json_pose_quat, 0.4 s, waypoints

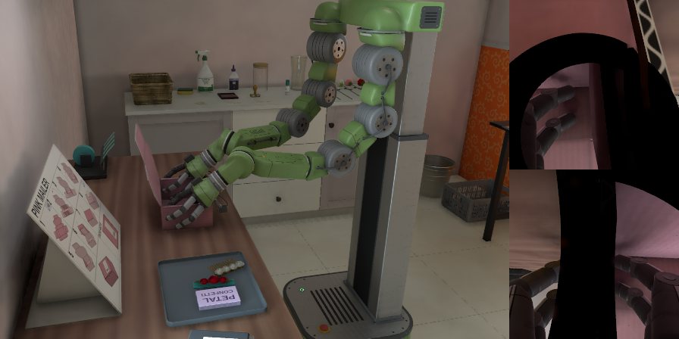R 692 35 839, 80 -5 -60, 1 100 -6, 43, tips 18 -30 146, 18 30 147, -18 30 146, -18 -30 147. L 695 242 839, 80 4 -60, 1 100 8, 44, tips 19 30 146, 18 -30 146, -18 -30 147, -18 30 146. Base. Camera 783 1514 1475, -23 -90 -36, -97 24 2
{"right": {"position": [0.692, 0.035, 0.839], "rotation": [0.447, -0.008, 0.894, -0.030], "gripper": 0.043, "thumb": [0.018, -0.030, 0.146], "index": [0.018, 0.030, 0.147], "middle": [-0.018, 0.030, 0.146], "ring": [-0.018, -0.030, 0.147]}, "left": {"position": [0.695, 0.242, 0.839], "rotation": [0.448, 0.021, 0.893, 0.032], "gripper": 0.044, "thumb": [0.019, 0.030, 0.146], "index": [0.018, -0.030, 0.146], "middle": [-0.018, -0.030, 0.147], "ring": [-0.018, 0.030, 0.146]}, "base": [0.000, 0.000, 0.000]}

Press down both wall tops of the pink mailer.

{"right": {"position": [0.692, 0.032, 0.834], "rotation": [0.461, -0.009, 0.887, -0.035], "thumb": [0.018, -0.029, 0.146]}, "left": {"position": [0.696, 0.242, 0.841], "rotation": [0.462, 0.025, 0.886, 0.026], "middle": [-0.018, -0.030, 0.146]}}
